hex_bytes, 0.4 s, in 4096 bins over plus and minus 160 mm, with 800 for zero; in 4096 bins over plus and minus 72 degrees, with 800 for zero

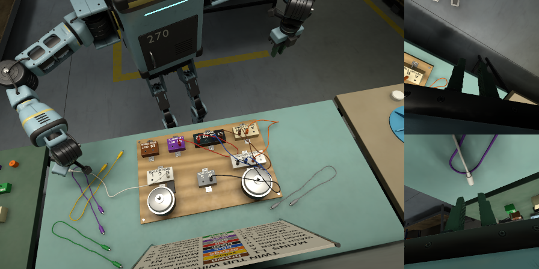R -591 855 339, -55 83 11, -19 1 -98, 23. L 269 681 741, -7 99 13, 89 1 46, 23. Base. Camera 916, -4 88 48, 100 5 0

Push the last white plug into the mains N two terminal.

8C2809A11801742803CB2800800800800800800CB3800800800
